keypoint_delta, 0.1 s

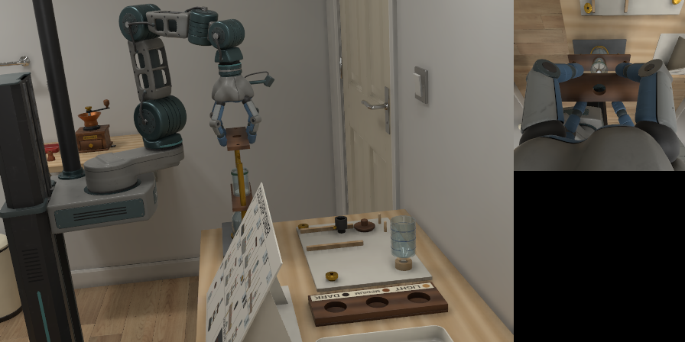R -85 378 1568, 0 100 1, -66 1 -75, 78, tips 0 -49 157, 49 0 157, 0 49 157, -49 0 157. Base. Camera 692, -2 29 96, 100 8 0

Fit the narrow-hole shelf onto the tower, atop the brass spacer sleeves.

R499508500488500489507499511t500514497i479498495m498479495r522498494 B500500500
